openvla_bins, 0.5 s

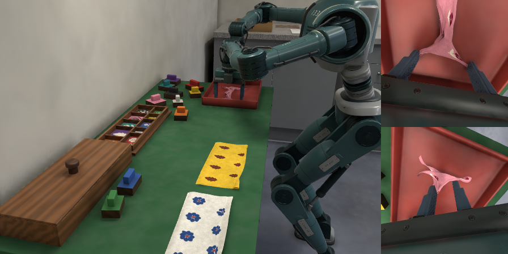R 198 -219 1590, 0 92 39, 95 -13 30, 32. L 154 -114 1453, 0 91 41, 96 11 -24, 92. Base. Camera 490, 0 -92 -40

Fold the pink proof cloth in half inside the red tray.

123 137 115 129 177 149 59 128 128 128 128 128 128 217 128 128 128
